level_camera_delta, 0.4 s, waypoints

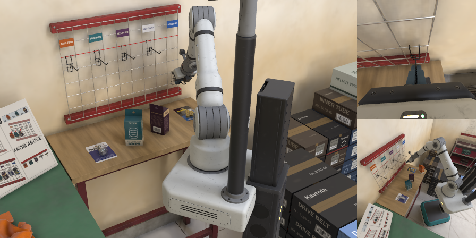R -11 871 1957, -34 75 57, 86 0 51, 3. Camera 1018, 0 48 87, 100 1 0

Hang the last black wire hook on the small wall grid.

R511391481499500501497
